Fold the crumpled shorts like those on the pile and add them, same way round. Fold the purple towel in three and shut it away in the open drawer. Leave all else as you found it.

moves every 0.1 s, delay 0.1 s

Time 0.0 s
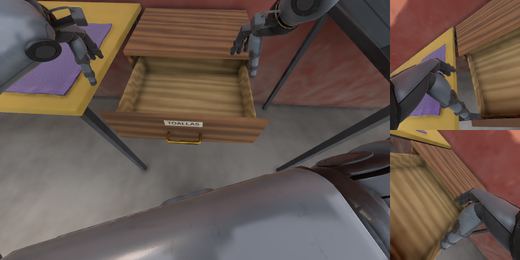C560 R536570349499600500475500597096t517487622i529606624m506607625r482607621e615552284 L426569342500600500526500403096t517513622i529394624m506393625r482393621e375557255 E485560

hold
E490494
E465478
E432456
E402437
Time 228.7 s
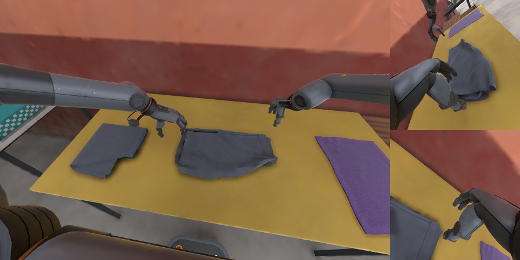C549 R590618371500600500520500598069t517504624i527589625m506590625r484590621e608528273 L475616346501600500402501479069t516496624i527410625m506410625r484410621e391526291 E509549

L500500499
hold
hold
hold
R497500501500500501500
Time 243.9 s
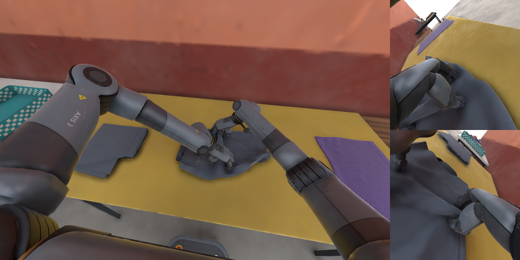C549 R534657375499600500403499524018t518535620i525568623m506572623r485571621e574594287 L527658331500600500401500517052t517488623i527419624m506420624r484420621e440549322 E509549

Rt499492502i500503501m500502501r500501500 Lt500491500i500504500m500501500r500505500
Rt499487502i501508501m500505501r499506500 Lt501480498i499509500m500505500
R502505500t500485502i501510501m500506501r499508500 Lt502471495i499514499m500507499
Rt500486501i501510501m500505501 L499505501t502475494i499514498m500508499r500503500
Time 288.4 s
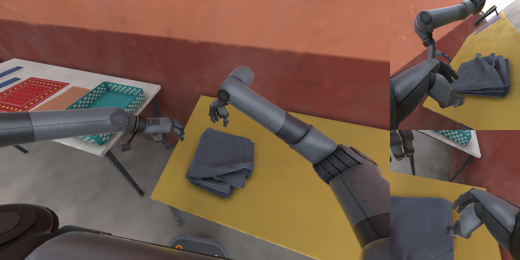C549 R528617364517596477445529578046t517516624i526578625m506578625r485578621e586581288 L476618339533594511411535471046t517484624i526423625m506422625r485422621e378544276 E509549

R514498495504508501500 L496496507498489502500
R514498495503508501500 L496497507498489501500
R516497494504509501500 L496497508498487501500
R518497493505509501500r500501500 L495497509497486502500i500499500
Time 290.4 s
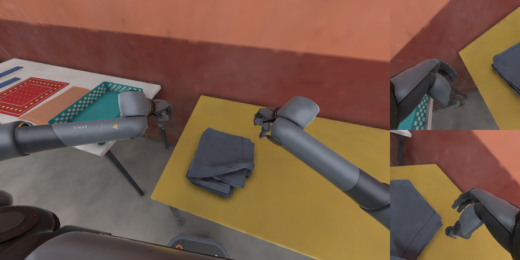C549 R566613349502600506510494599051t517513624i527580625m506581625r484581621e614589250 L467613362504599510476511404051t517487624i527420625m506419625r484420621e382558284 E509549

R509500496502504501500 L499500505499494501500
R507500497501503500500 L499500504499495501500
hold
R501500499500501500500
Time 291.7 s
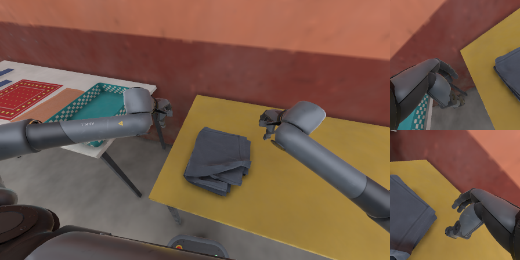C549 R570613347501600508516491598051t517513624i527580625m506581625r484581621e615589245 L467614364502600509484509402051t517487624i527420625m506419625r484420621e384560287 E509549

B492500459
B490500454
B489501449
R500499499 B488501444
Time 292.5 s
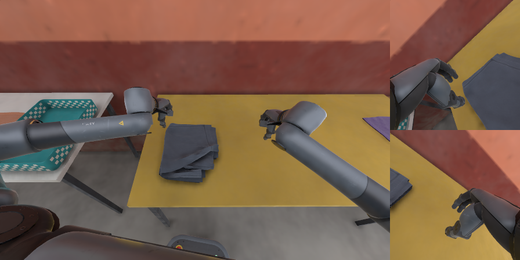C549 R570613347501600508516491598051t517513624i527580625m506581625r484581621e615589245 L467613364502600509484509402051t517487624i527420625m506419625r484420621e384560287 E509549

B484501424
B483501421
B483502418
B483502416
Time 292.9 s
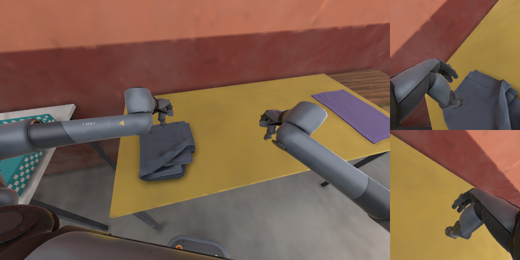C549 R571613347501600508516491598051t517513624i527580625m506581625r484581621e615589245 L467613364502600509484509402051t517487624i527420625m506419625r484420621e384560287 E509549

B483502415
L501500500 B482502416
B482502415
B482502415
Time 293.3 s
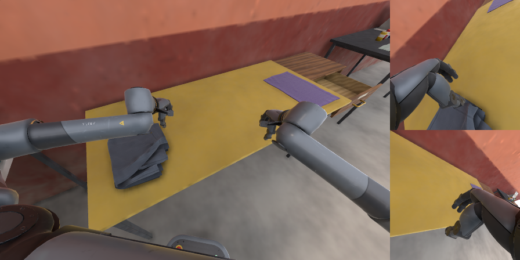C549 R571613347501600508516491598051t517513624i527580625m506581625r484581621e615589245 L467614364502600509484509402051t517487624i527420625m506419625r484420621e384560287 E509549

B482502415
B482502416
B483502418
B483502420
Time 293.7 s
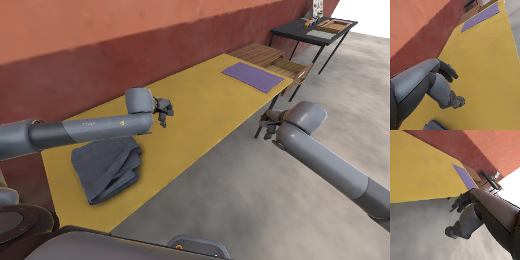C549 R571613347501600508516491598051t517513624i527580625m506581625r484581621e615589245 L467613364501600509484509402051t517487624i527420625m506419625r484420621e384561288 E509549

B484502423
B484502425
B485502428
L499500499 B486502432
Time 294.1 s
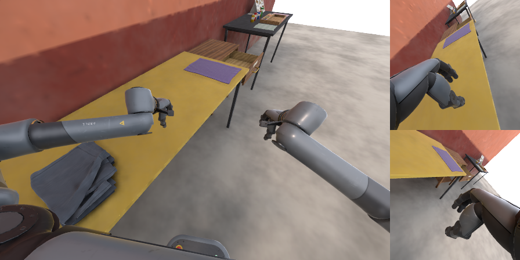C549 R571613347501600509516491598051t517513624i527580625m506581625r484581621e615589245 L467613364501600509484509402051t517487624i527420625m506419625r484420621e384561288 E509549

B487502436
L499500500 B487501440
B488501444
R499499500 L499499500 B490501450
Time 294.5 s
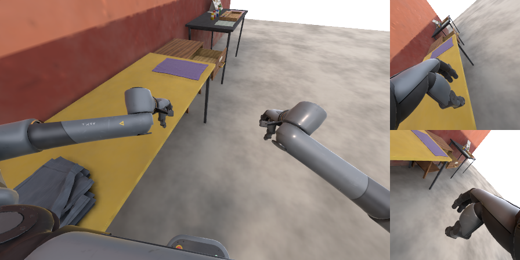C549 R571613347501600509516491598051t517513624i527580625m506581625r484581621e615589245 L467614364502600509484509402051t517487624i527420625m506419625r484420621e384560287 E509549

B491501454
R499500501 B492501459
B493501464
L499500500 B494501471
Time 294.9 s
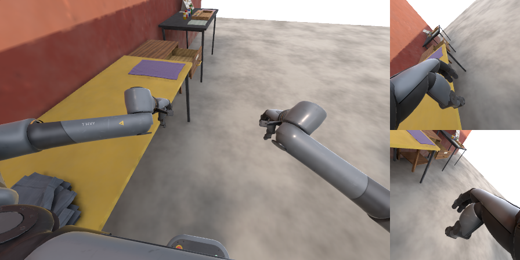C549 R571613347501600509516491598051t517513624i527580625m506581625r484581621e615589245 L467613364501600509484509402051t517487624i527420625m506419625r484420621e384560288 E509549

R499500500 B495501477
B497501483
L498501500 B498501489
R499500501
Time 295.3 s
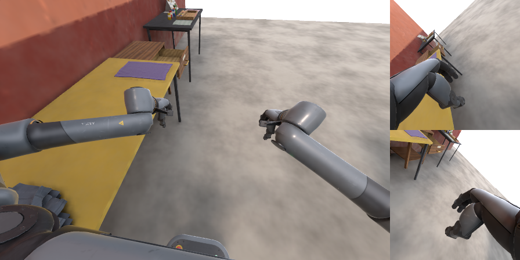C549 R570613348501600509516491598051t517513624i527580625m506581625r484581621e615589246 L467613364501600509484509402051t517487624i527420625m506419625r484420621e384560288 E509549

L500500500 B503501498
B508501499
B513501498
B518501496
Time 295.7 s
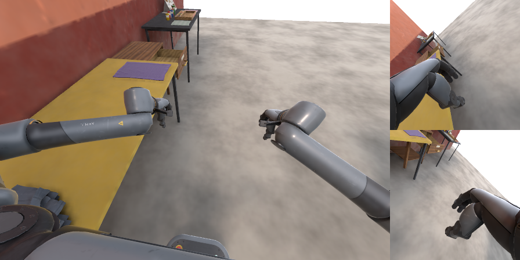C549 R570613348501600509516491598051t517513624i527580625m506581625r484581621e615589246 L467613365502600509484509402051t517487624i527420625m506419625r484420621e384560288 E509549

B524501495
B529500493
B534500491
B538500490
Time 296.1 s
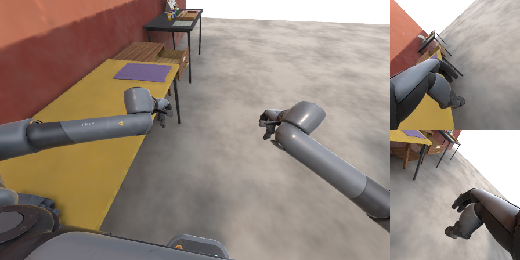C549 R570613348501600509516491598051t517513624i527580625m506581625r484581621e615589246 L467613364502600509484509402051t517487624i527420625m506419625r484420621e384560288 E509549

B542500491
B547499491
B551499491
B555499492
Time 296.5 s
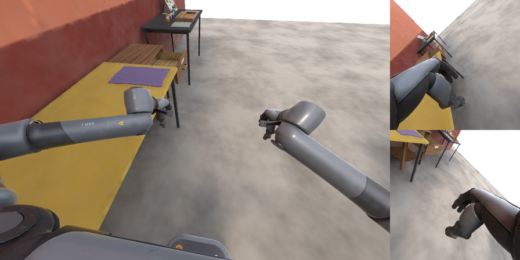C549 R570613348501600509516491598051t517513624i527580625m506581625r484581621e615589246 L467613364502600509484509402051t517487624i527420625m506419625r484420621e384560288 E509549

B559498494
B562498494
B565498496
B567498498
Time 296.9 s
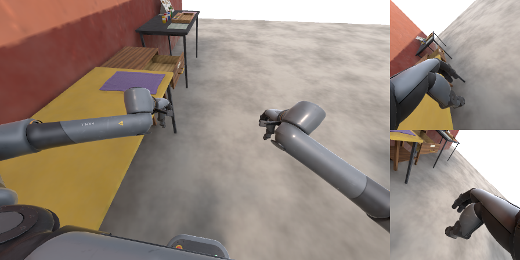C549 R570613348501600509516491598051t517513624i527580625m506581625r484581621e615589246 L467613364502600509484509402051t517487624i527420625m506419625r484420621e384560287 E509549

B569498499
B571498500
B573499502
B574499503
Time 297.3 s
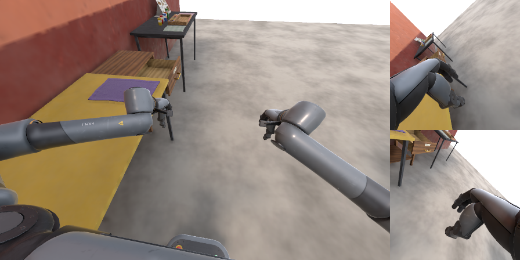C549 R570613348501600509516491598051t517513624i527580625m506581625r484581621e615589246 L467613364502600509484509402051t517487624i527420625m506419625r484420621e384560287 E509549

B575499503
B575499502
B575499502
B574499503
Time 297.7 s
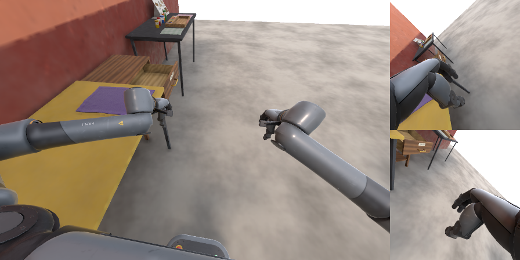C549 R570613348501600508516491598051t517513624i527580625m506581625r484581621e615589246 L467613364502600509484509402051t517487624i527420625m506419625r484420621e384560287 E509549

B573500503
B572500502
B571500501
B569500500
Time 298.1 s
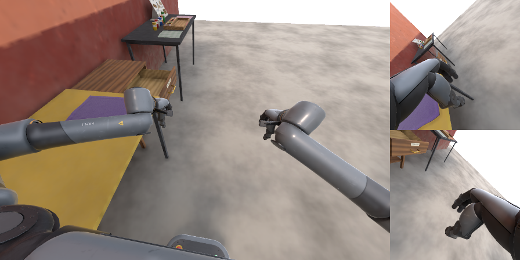C549 R570613348501600508516491598051t517513624i527580625m506581625r484581621e615589246 L467613364502600509484509402051t517487624i527420625m506419625r484420621e384560287 E509549

B567500500
B564500500
B561500500
B557500500
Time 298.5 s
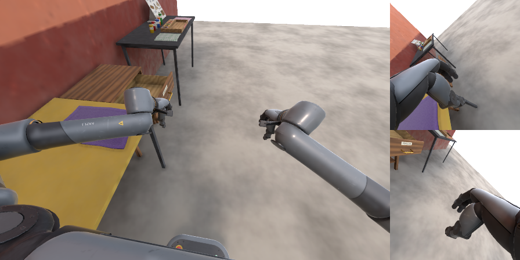C549 R570613347501600508516492598051t517513624i527580625m506581625r484581621e615589245 L467613364502600509484509402051t517487624i527420625m506419625r484420621e384560287 E509549

B554500500
B550500500
B546500500
B541500500
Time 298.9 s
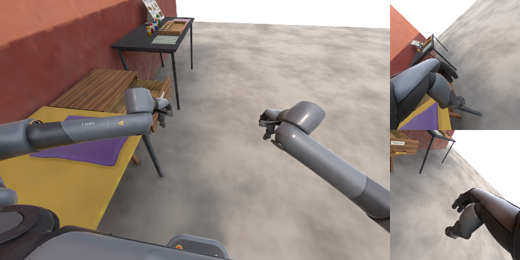C549 R570613347501600508516492598051t517513624i527580625m506581625r484581621e615589245 L467614364502600509484509402051t517487624i527420625m506419625r484420621e384560287 E509549

B536500500
B532500500
B527500500
B522500500
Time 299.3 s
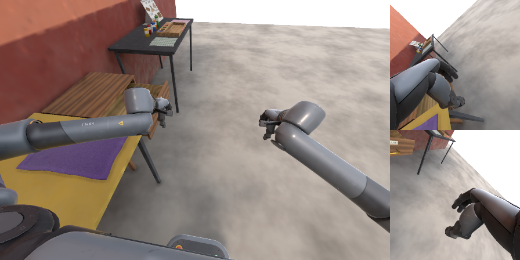C549 R570613347501600508516492598051t517513624i527580625m506581625r484581621e615589245 L467614364502600509484509402051t517487624i527420625m506419625r484420621e384560287 E509549

B517500500
B511500500
B506500500
hold
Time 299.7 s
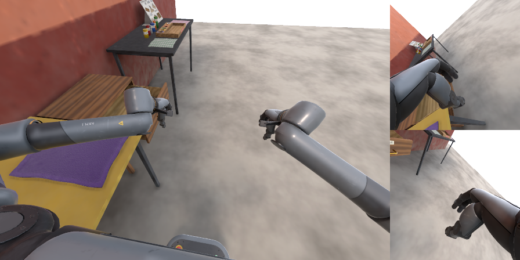C549 R570613347501600508516492598051t517513624i527580625m506581625r484581621e615589245 L467614364502600508484509402051t517487624i527420625m506419625r484420621e384560287 E509549

hold
hold
hold
hold
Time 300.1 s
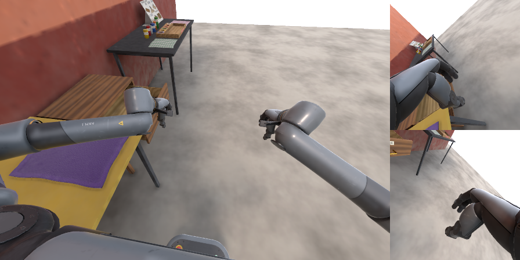C549 R570613348501600509516491598051t517513624i527580625m506581625r484581621e615589246 L467613364502600509484509402051t517487624i527420625m506419625r484420621e384560287 E509549

B503500500
B510500500
B521500501
B533500501
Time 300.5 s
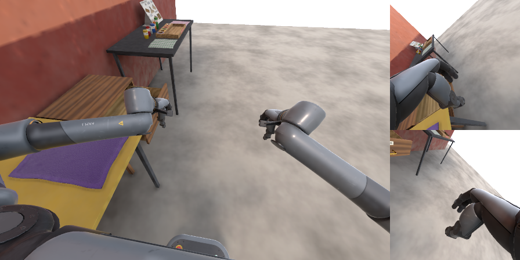C549 R570613348501600509516491598051t517513624i527580625m506581625r484581621e615589247 L467613365502600509484509402051t517487624i527420625m506419625r484420621e384560288 E509549

B544500501
B552500501
B558500501
B563500501
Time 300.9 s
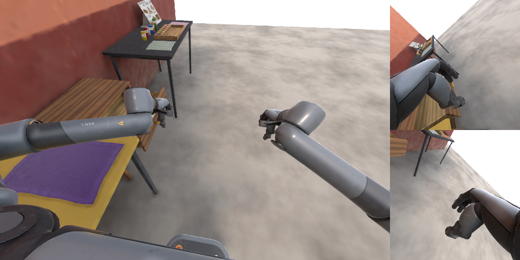C549 R570613348501600509516491598051t517513624i527580625m506581625r484581621e615589246 L467613364502600509484509402051t517487624i527420625m506419625r484420621e384560287 E509549

B566500500
B566500500
B565500500
B562500500
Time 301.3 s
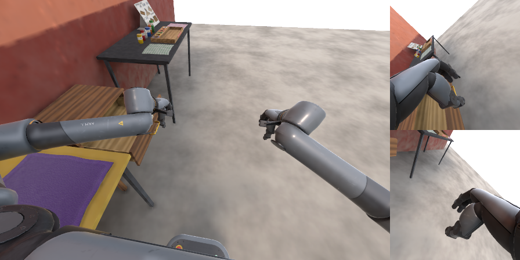C549 R570613348501600508516491598051t517513624i527580625m506581625r484581621e615589245 L467613364502600509484509402051t517487624i527420625m506419625r484420621e384560287 E509549

B557500500
B550500500
B541500500
B531500500
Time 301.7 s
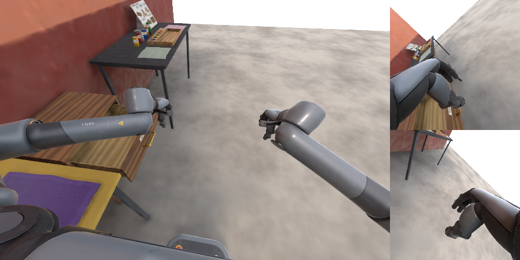C549 R570613347501600508516492598051t517513624i527580625m506581625r484581621e615589245 L467614364502600508484509402051t517487624i527420625m506419625r484420621e384560286 E509549

B520500500
B509500500
B502500502
B501500508
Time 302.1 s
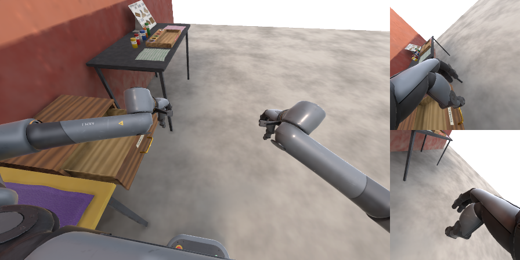C549 R570614347501600508516492598051t517513624i527580625m506581625r484581621e615589245 L467614364502600508484508402051t517487624i527419625m506419625r484420621e384560286 E509549

B503500515
B505500523
R499501503 B506500530
B507500537
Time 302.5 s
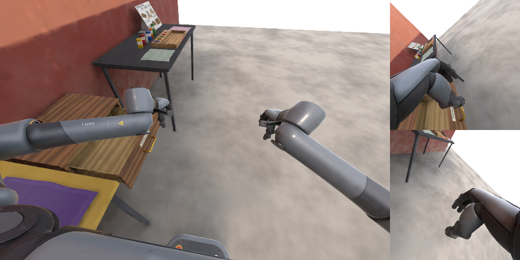C549 R570613348501600509516491598051t517513624i527580625m506581625r484581621e615589246 L467613364501600509484509402051t517487624i527419625m506419625r484420621e384560288 E509549

L498499499 B509501543
R499499499 B510501548
B511501553
B513501558
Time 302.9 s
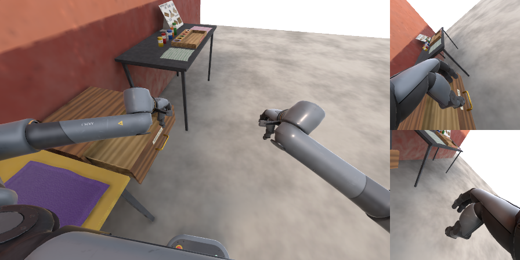C549 R570613348501600509516491598051t517513624i527580625m506581625r484581621e615589246 L466613364502600509484509402051t517487624i527419625m506419625r484420621e384560287 E509549

B514501564
R499500500 L499500500 B514501568
B515501572
L499500499 B516501575
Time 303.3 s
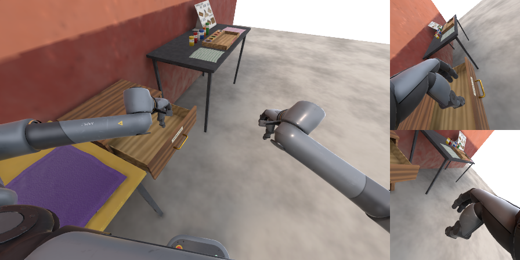C549 R570613348501600508516492598051t517513624i527580625m506581625r484581621e615589246 L466613364501600509484509402051t517487624i527419625m506419625r484420621e384560287 E509549

B517501579
R499500501 B517502582
B518502584
B518502584
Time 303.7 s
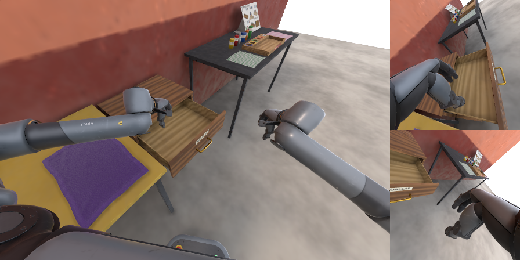C549 R570613348501600508516491598051t517513624i527580625m506581625r484581621e614589246 L466613364502600509484509402051t517487624i527419625m506419625r484420621e384560287 E509549

B518502583
B517502584
B518502584
B518502584
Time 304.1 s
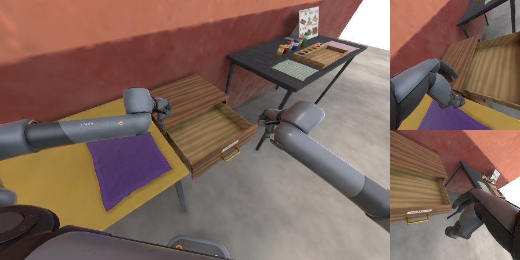C549 R570613348501600508516492598051t517513624i527580625m506581625r484581621e615589246 L466613364502600509484509402051t517487624i527419625m506419625r484420621e384560287 E509549

B517502582
L499500500 B517502580
B517502577
B516502574
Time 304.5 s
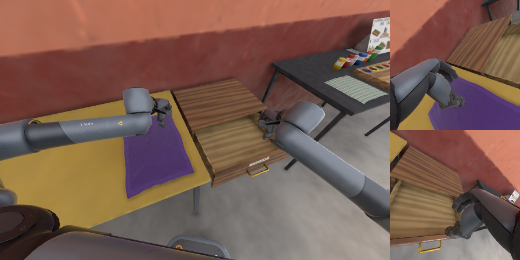C549 R570613348501600508516492598051t517513624i527580625m506581625r484581621e615589246 L466614364502600509484509402051t517487624i527419625m506419625r484420621e384560287 E509549

B514502570
B514502566
B513502562
R501500499 B512502557
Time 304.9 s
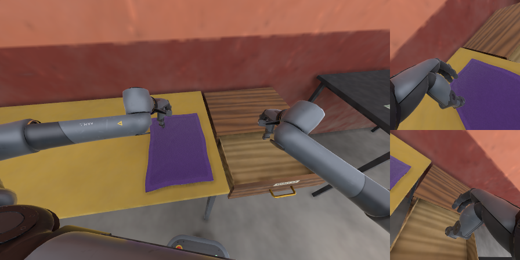C549 R570613348501600508516492598051t517513624i527580625m506581625r484581621e615589246 L466613364502600509484509402051t517487624i527419625m506419625r484420621e384560287 E509549

L501500500 B511502552
B510501547
B508501541
B507501535
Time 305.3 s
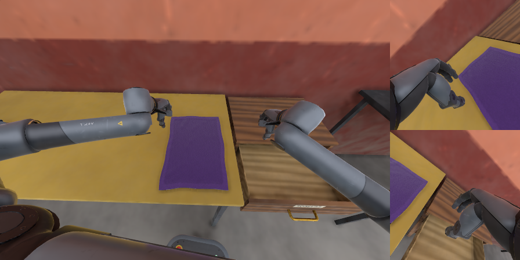C549 R570613348501600508516491598051t517513624i527580625m506581625r484581621e615589246 L466614364502600509484509402051t517487624i527419625m506419625r484420621e384560287 E509549

L501499499 B506501530
R501499499 B505501524
B503501517
R501500499 L502500500 B501501510
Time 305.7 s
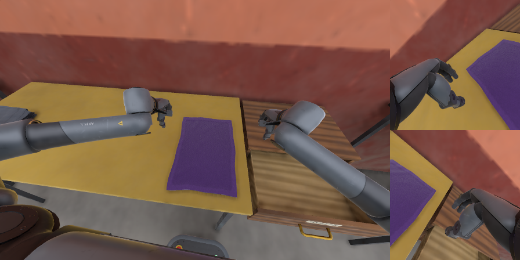C549 R570613348501600508516491598051t517513624i527580625m506581625r484581621e615589246 L466613364502600509484509402051t517487624i527419625m506419625r484420621e384560287 E509549

hold
hold
hold
L499500500
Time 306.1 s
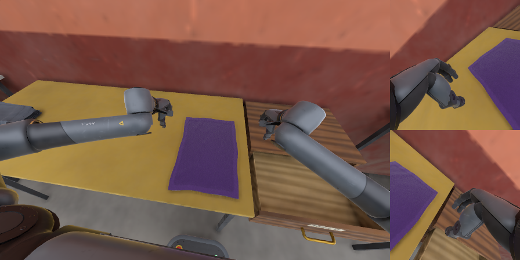C549 R570613348501600509516491598051t517513624i527580625m506581625r484581621e615589246 L467613364502600509484509402051t517487624i527419625m506419625r484420621e384560287 E509549

hold
hold
hold
B500500500 E499500
